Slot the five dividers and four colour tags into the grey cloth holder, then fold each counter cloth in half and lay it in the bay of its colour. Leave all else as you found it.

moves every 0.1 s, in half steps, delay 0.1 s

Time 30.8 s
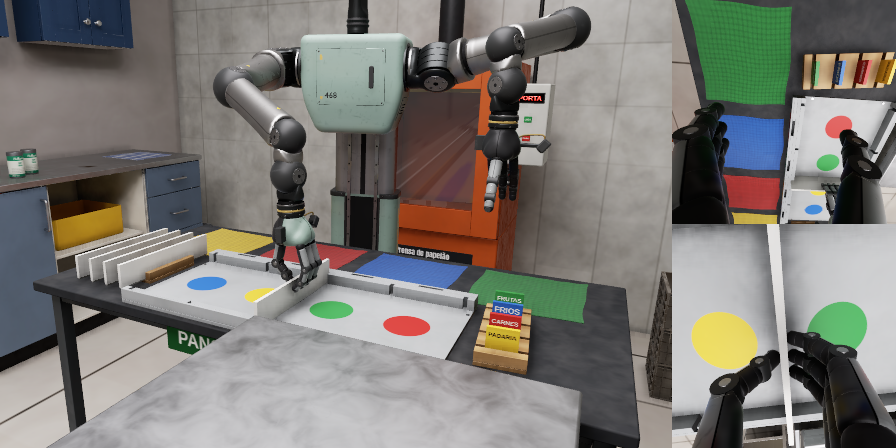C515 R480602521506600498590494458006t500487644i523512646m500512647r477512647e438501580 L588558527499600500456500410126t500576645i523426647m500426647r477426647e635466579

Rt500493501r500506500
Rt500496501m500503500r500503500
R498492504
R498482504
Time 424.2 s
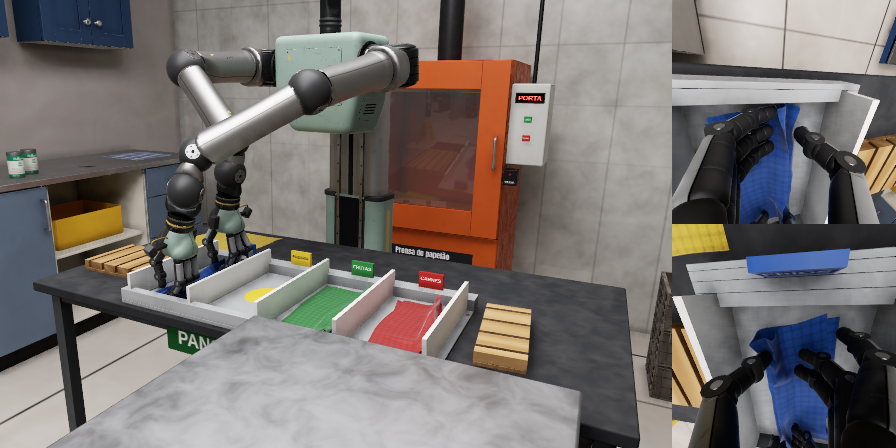C515 R428607569485599506591516461029t500477645i523566646m500524647r477518647e403489608 L409611527475596512413473542024t500522645i523482647m500480647r477482647e486503551

Lt500508500
hold
hold
hold
hold
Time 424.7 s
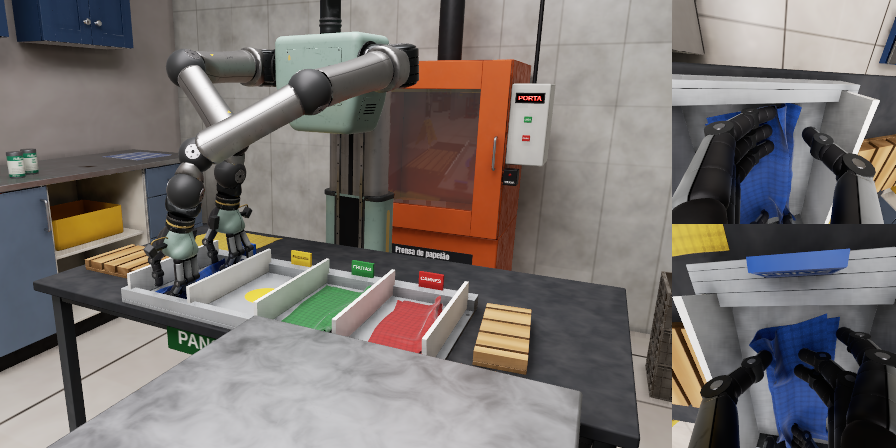C515 R428607569485599506591516461029t500477645i523566646m500524647r477518647e403489608 L409611527475596512413473542035t500531645i523482647m500479647r477482647e486503551

hold
R501484503 L503484504
R501468503 L503470504
R502462501 L504462502
R502464501 L503462504e504488495
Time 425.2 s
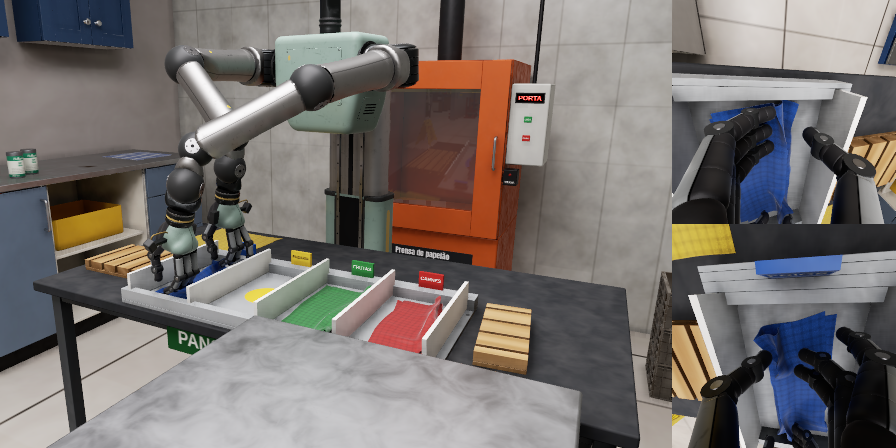C515 R428603569485599506591516461029t500477645i523566646m500524647r477518647e402487608 L409607527475596511413473542035t500531645i523482647m500479647r477482647e487500549

R499466502 L502462501
R501466503 L503466504501500498500
R502464501500502496500 L505464503497500492500
R504464500497504492500 L510460503494500488500
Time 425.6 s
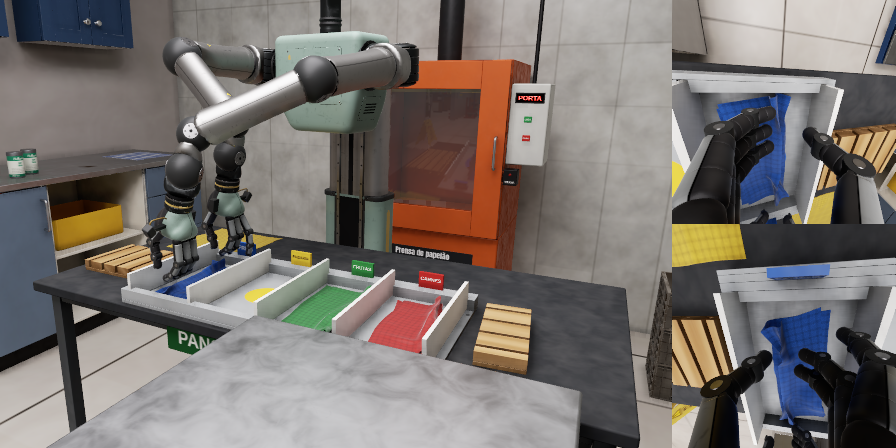C515 R428596569485599506591516461029t500477645i523566646m500524647r477518647e400482609 L409599527476596511413474542035t500531645i523482647m500479647r477482647e489496547

R504466500495504491500 L509458504494500486500
R504466500495504491500 L512460503492500485500
R506466501495504491500e475480519 L513462502492500485500
R506470501495502491500e481478517 L511464501492500485500
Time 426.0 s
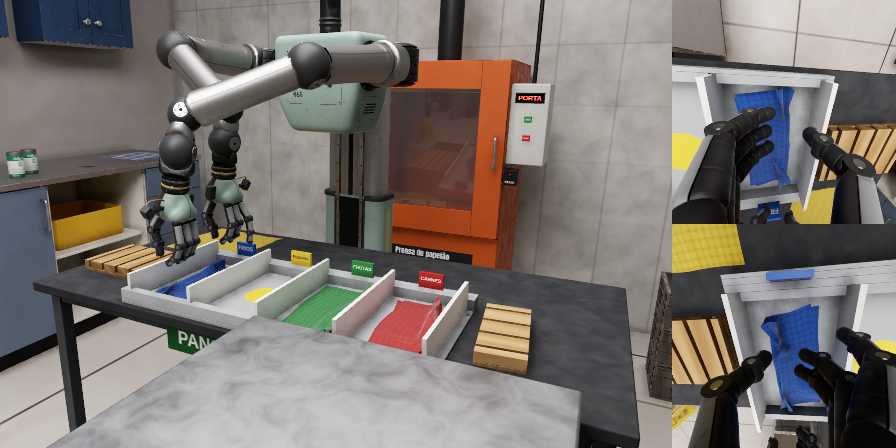C515 R429589569492600503590508458029t500477645i523566646m500524647r477518647e395478613 L411591527486599506411485543035t500531645i523482647m500479647r477482647e486489549

R503480499496502494500e491488509 L506476501
Re496500503 L505490504
hold
hold
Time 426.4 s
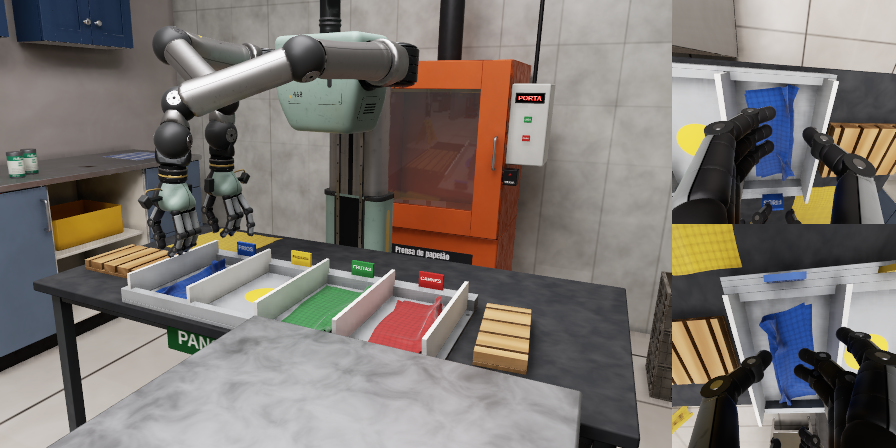C515 R429585569496600501590504456029t500477645i523566646m500524647r477518647e393474615 L412587527492600504410491543035t500531645i523482647m500479647r477482647e483485552

hold
hold
Rt500511499i500491502m500498500r500503500
Rt500517493i500490502
Rt500517493i500490502
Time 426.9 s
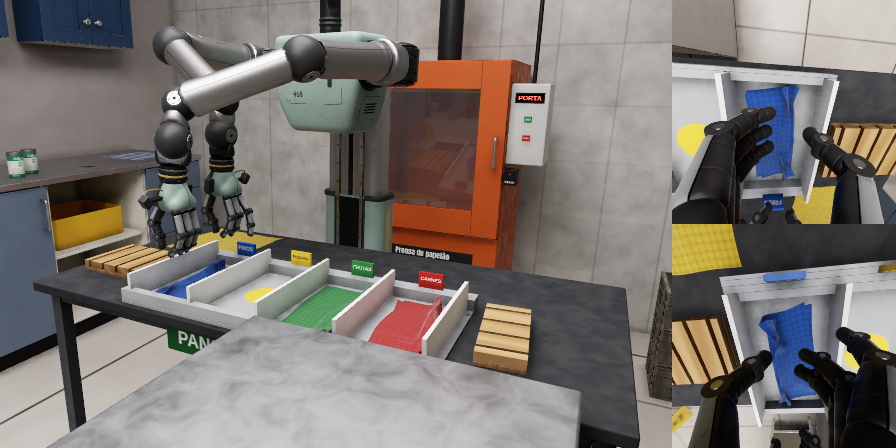C515 R430585568496600502590504456027t500479645i523564647m500524647r477519647e393475615 L412587527492600504410491543035t500531645i523482647m500479647r477482647e483485552

Rt500517491i500490501
Rt500515490i500490501
Rt500515489i500490501
Rt500513490i500490500
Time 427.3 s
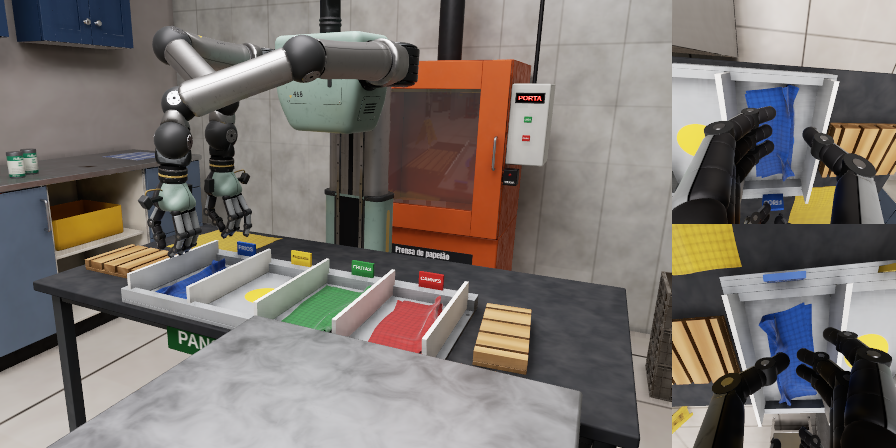C515 R430585568496600502590504456005t500499636i523551649m500523647r477521647e393475615 L412587526492600504410491543035t500531645i523482647m500479647r477482647e483485552

Rt500511492i500490500
Rt500510493i500490500
Rt500509494i500490499
Rt500509490i500490499
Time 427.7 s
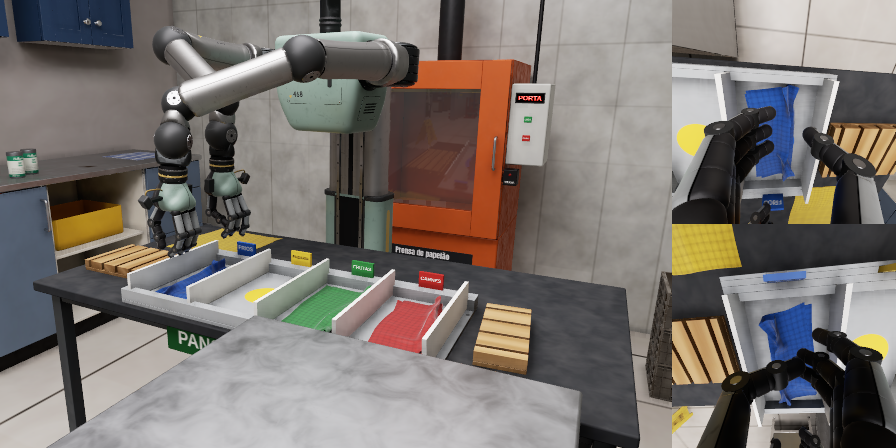C515 R430585568496600502590504456000t500514624i523539649m500523647r477521647e393475615 L412587527492600504410491543035t500531645i523482647m500479647r477482647e483485552

Rt500506493i500490499
Rt500503496i500490498 Lt500491500i500497500m500498500r500497500
Rt500501497i500491498 Lt500489500
Lt500482494m500499500
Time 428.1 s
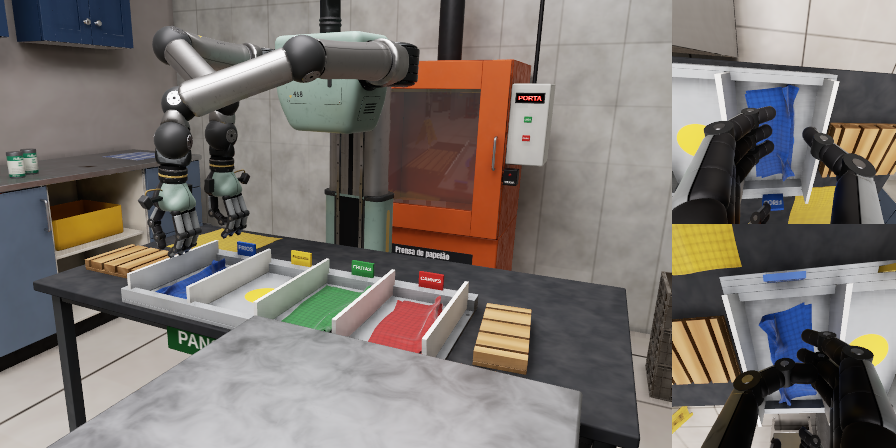C515 R430585568496600502590504456000t500522616i523525647m500523647r477521647e393475615 L412587526492600504410491543032t500528645i523481647m500478647r477481647e483485552

Rt500501497 Lt500483493
Rt500501497 Lt500483492
Rt500501497 Lt500484491
Rt500500497 Lt500485491
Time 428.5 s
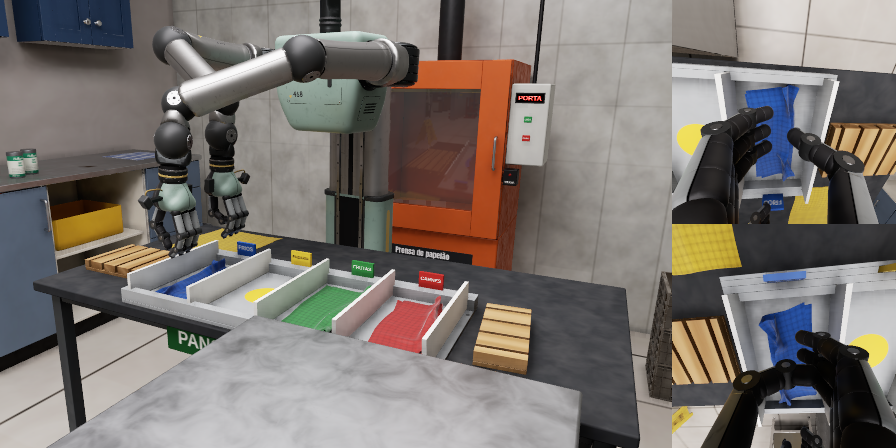C515 R430585568496600502590504456000t500522613i523522646m500523647r477521647e393475615 L412587526492600504410491543016t500511639i523479647m500477647r477479647e483485552

Lt500487492
Rt500499499 Lt500489493
Rt500499499 Lt500490494
Rt500500498 Lt500491495
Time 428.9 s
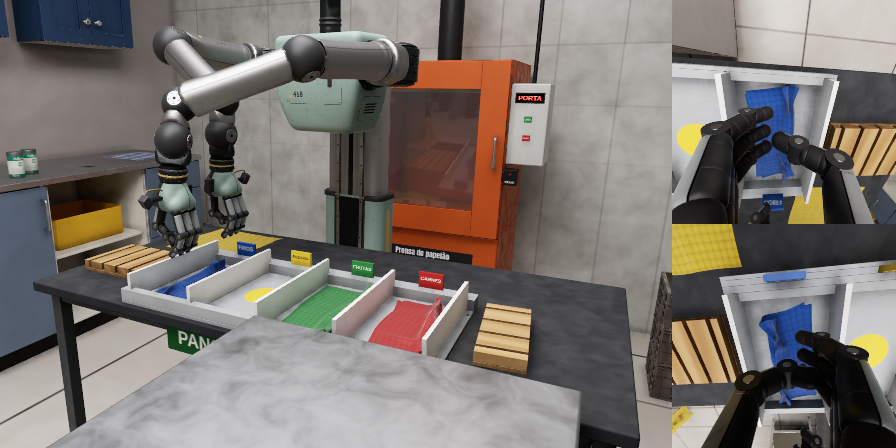C515 R430585568496600502590504456000t500522610i523522646m500523647r477521647e393475615 L412587526492600504410491543000t500495630i523479647m500477647r477479647e483485552

Rt500500498 Lt500491495
Rt500500497 Lt500492495
R501500503t500500497 L501500503t500491490
R493508497501500503500 L497508505503500504500t500494493
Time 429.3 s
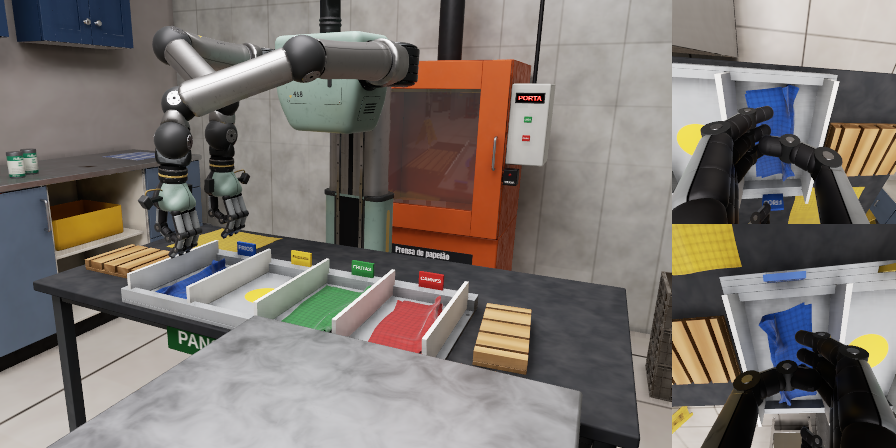C515 R430585568496600502590504456000t500522608i523521646m500523647r477521647e393475615 L412587526492600504410491543000t500484622i523479647m500477647r477479647e483485552

R483518489504500506500t500500499 L495518511504500506500t500497496
R479522488505498507500t500501501 L495520511505500509500t500499497
R479522488504498506500 L492520512506500512500
R479522488503500508500t500501502 L492520512506498512500t500500497
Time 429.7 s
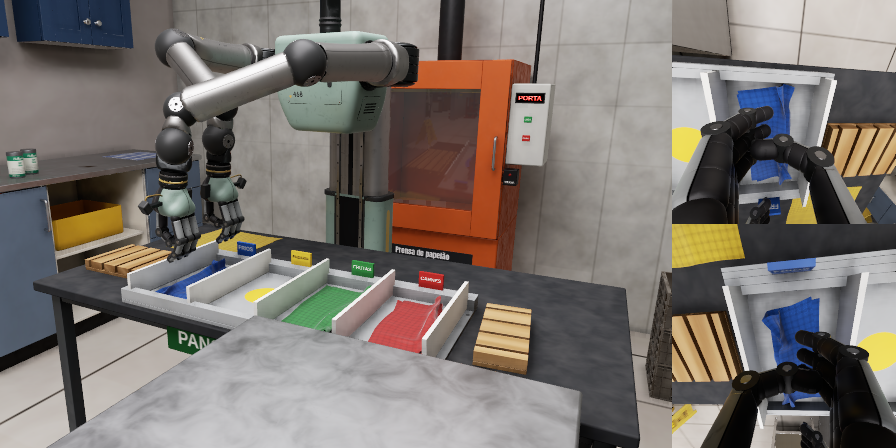C515 R426589566493600504590508457000t500523607i523521646m500523647r477521647e395477613 L411590528488599506411486543000t500479616i523479647m500477647r477479647e484488551

R477522487503500508500t500500502 L492520512505498509500t500499497
R479522488503500508500t500500502 L492520512505500509500t500499497
R478522490503500508500t500500503 L492520512505500509500t500499497
R487522494t500500503 L496522509503500508500t500499497
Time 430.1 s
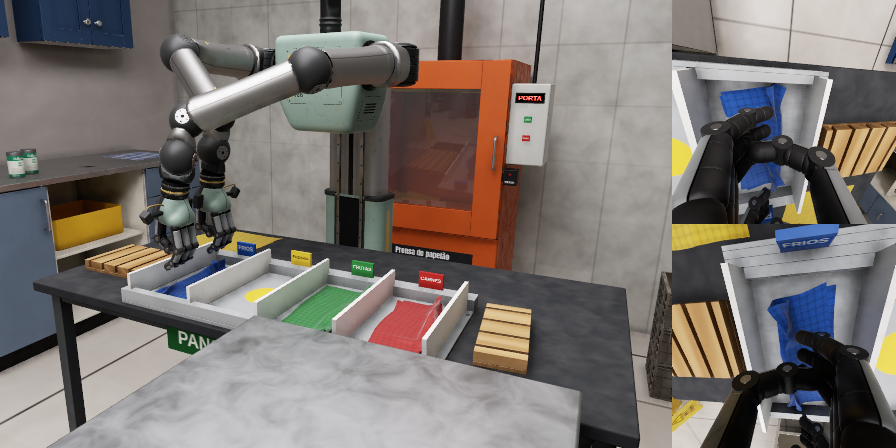C515 R421594563487599506589514457000t500524610i523521646m500523647r477521647e399480610 L408595530481598509412478542000t500478613i523479647m500477647r477479647e487492549

R496520500501500503500t500500503 L500520504502500505500t500499497
R500520504501500503500 L501518503503500504500
R498520504501500503500t500500499 L501520503503500504500t500500499
R499520502501500503500 L500520504t500500501
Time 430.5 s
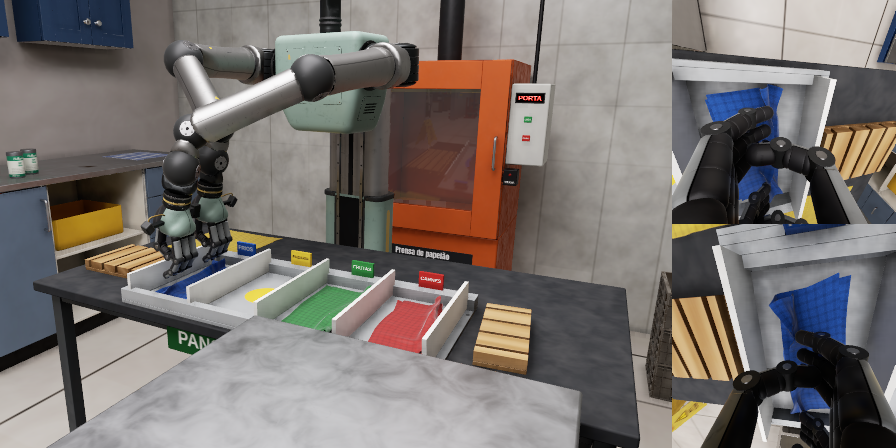C515 R419599562484598508589517457000t500524613i523521646m500523647r477521647e402484608 L407600531477597512413474541000t500476609i523479647m500477647r477479647e488496548

R501520503 L501520503501500503500t500500502
R501520503501500503500t500500499 L501520503500500504500t500500502
R500520504t500500498 L501518503500500504500t500500502
R500512504 L503510504t500500502
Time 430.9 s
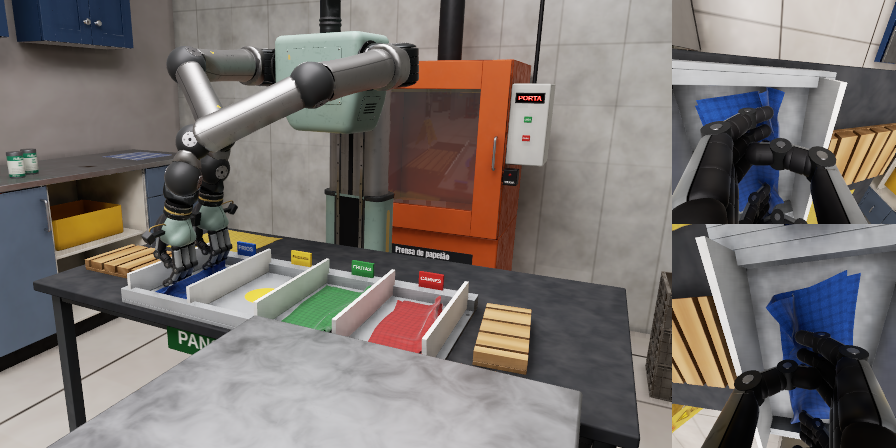C515 R419604562483598509589519458000t500523610i523521646m500523647r477521647e404488607 L407605531474596513414471541000t500476611i523479647m500477647r477479647e488499549

hold
Rt500500498 Lt500500499
hold
Rt500500499
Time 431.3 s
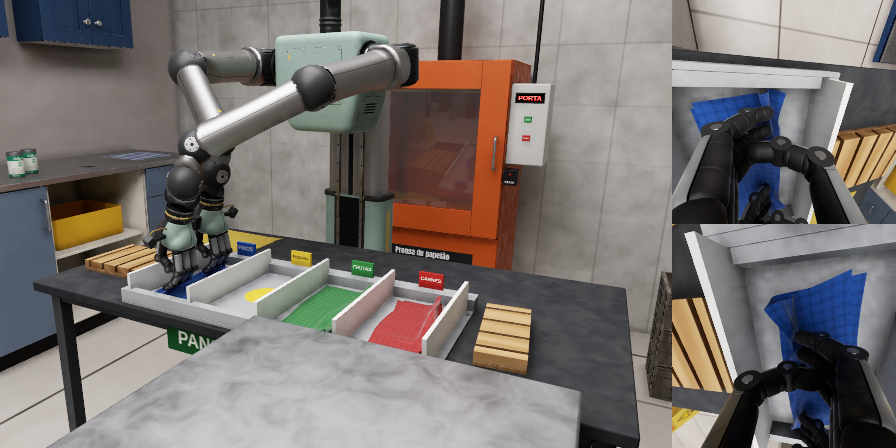C515 R418605562483598509588520458000t500523608i523521646m500523647r477521647e404489607 L407606531473596513414470541000t500476612i523479647m500477647r477479647e488501549

Rt500500501 Lt500500498
R502500501 L501500503t500500498
R499504502t500500502 L501504503
R498506504t500500502 L503508504t500501498
R498508504t500500503 L501508503t500500498
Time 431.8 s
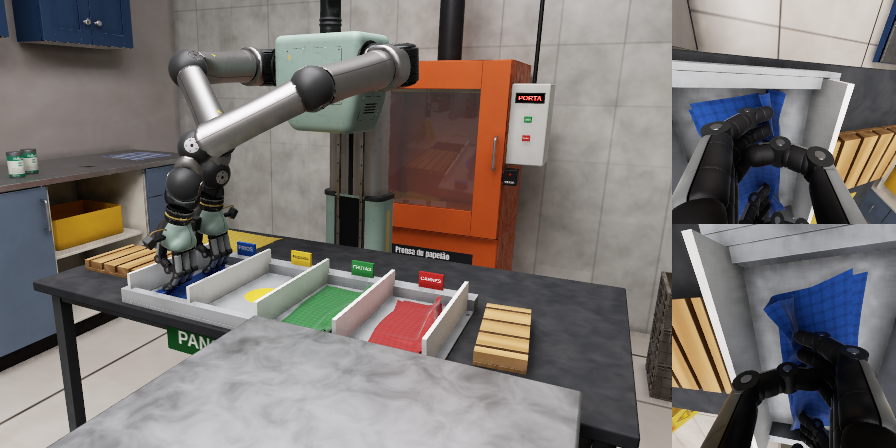C515 R418606562483598509588520458000t500524609i523521646m500523647r477521647e404490607 L407607531473596513414470541000t500477609i523479647m500477647r477479647e488501549

R501508503t500500503 L501508503t500500499
R501508503 L503508504
R499506502 L503508504t500500501
R498506504t500500499 L503508504t500500502
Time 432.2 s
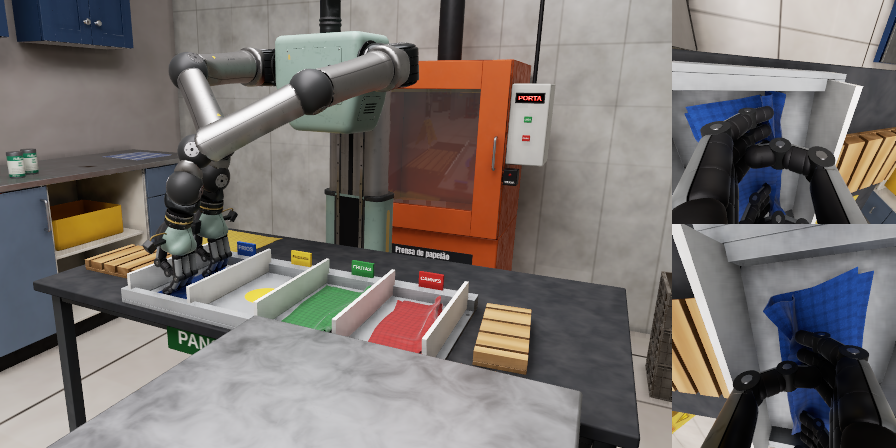C515 R418608563483598509588520458000t500524612i523521646m500523647r477521647e404491607 L407609531473596513414470541000t500476608i523480647m500477647r477479647e487503550

R498504504 L503508504t500500502
Lt500500502
R501500503t500500499 Lt500500503
Rt500500498 Lt500500503
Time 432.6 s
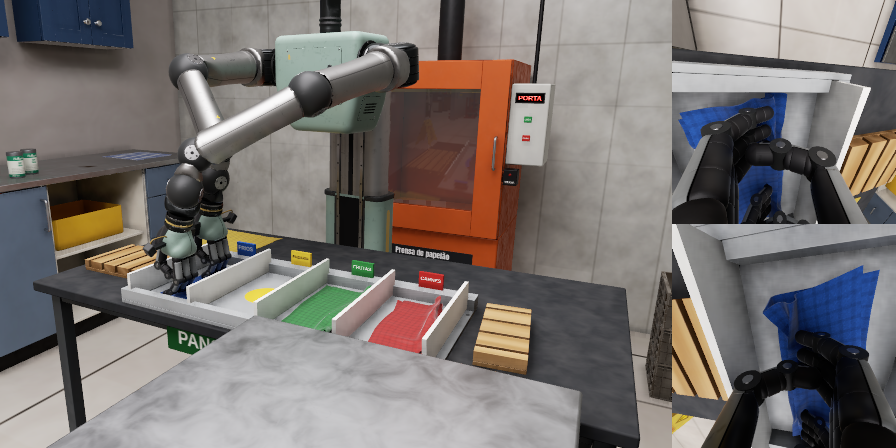C515 R418609563483598509588520458000t500523611i523521646m500523647r477521647e404492607 L407611531474596513414471541000t500476611i523479647m500477646r477479647e486504551

hold
Lt500500499
Rt500500498
R502500501t500500499 L504500502t500500499
R504502500 L506502501t500500499
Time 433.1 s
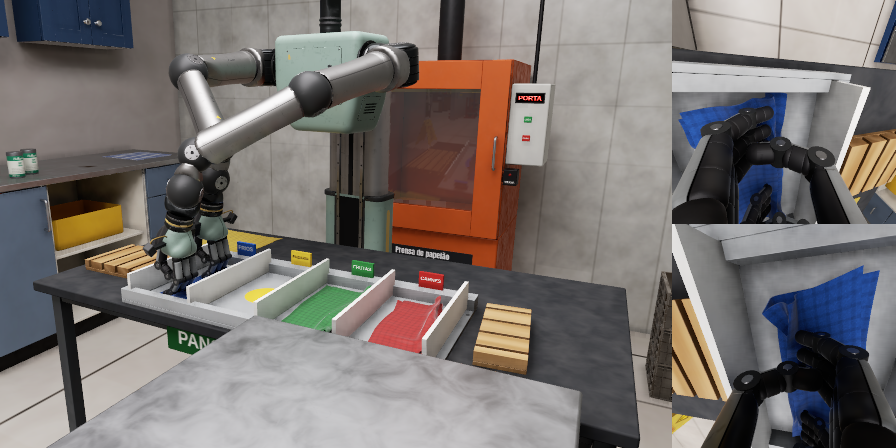C515 R418609563483598509588520458000t500524608i523521646m500523647r477521647e404492607 L407611531473596513414470541000t500477611i523479647m500477646r477479647e487504551

R510500498t500500501 L509500500t500500497
R512500497t500500502m500501500 L512498497t500500498
R512500497t500500502 L513498495t500500498
R511500496t500500502 L512498497
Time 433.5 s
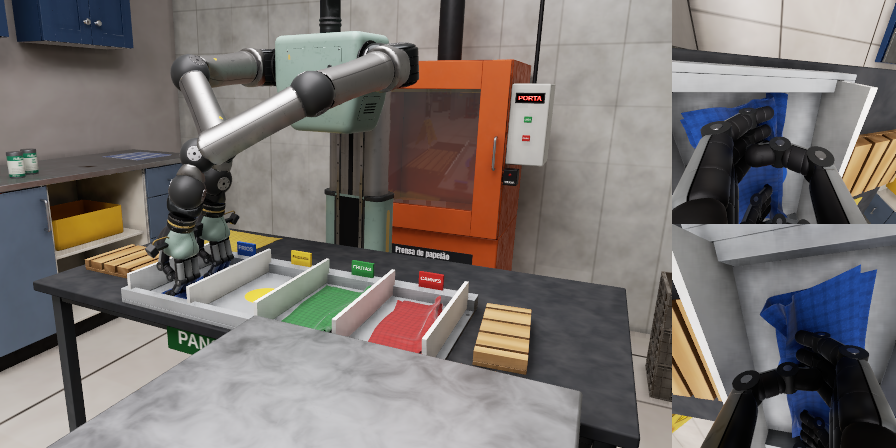C515 R419610562483598509588520458000t500524609i523521646m500521646r477520646e406493606 L408611530473596513414471541000t500476609i523480647m500477646r477479647e488504550

R511500496t500500503 L512498497
R509500500t500500503 L510498498t500500501
hold
Rt500500499 Lt500500502
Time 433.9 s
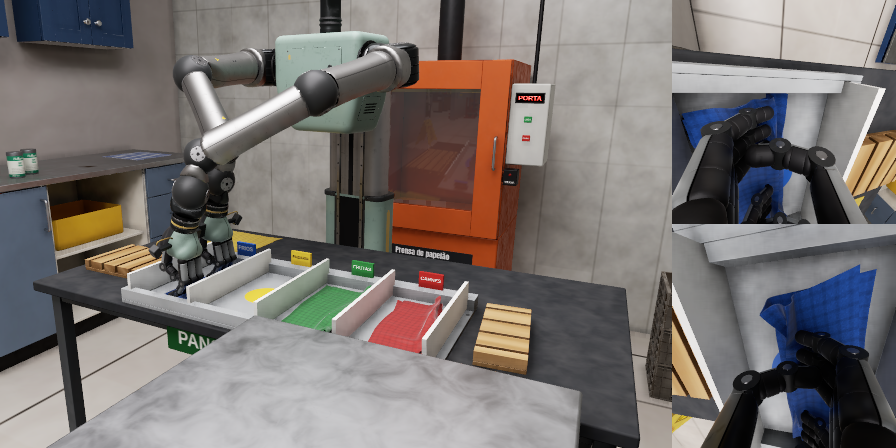C515 R421610561482598509588520458000t500524612i523521646m500522646r477520646e407493606 L410611529473596513414470541000t500476609i523480647m500477646r477479647e490503548

Rt500500499 Lt500500502
Lt500500503
Rt500500501 Lt500500503
Rt500500502
Lt500500499e497514507
Rt500500499
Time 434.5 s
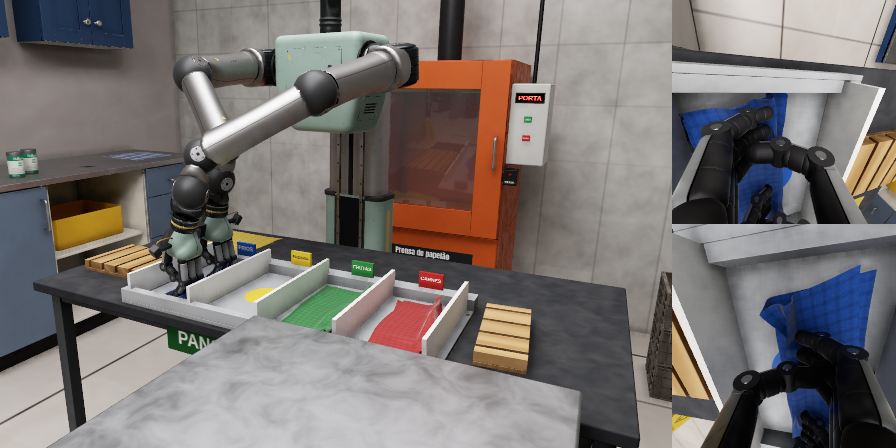C515 R421610561483598509588520458000t500524612i523521646m500522646r477520646e407493606 L410611529473596513414470541000t500476613i523480647m500477646r477479647e490503548

Lt500500499e495524511
L502498501t500500499
Rt500499500 L500500504t500500498e490522515
R497498505t500500501 L497498507
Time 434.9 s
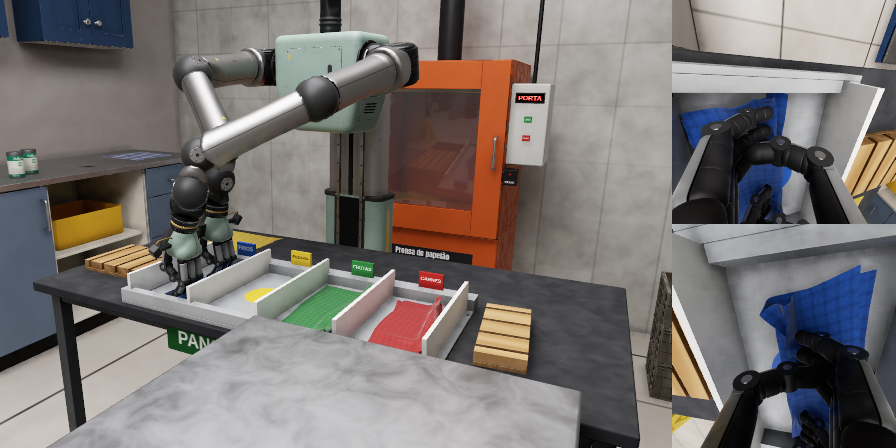C515 R421610561483598509588520458000t500524611i523521646m500522646r477520646e407493606 L410611529473596513414470541000t500476611i523480647m500477647r477479647e490507549

R495498506t500500502 L493500510
R492500507t500500501 L489498513
R491500509t500500499 L489498513
R491500509t500500498 L491498509t500500501
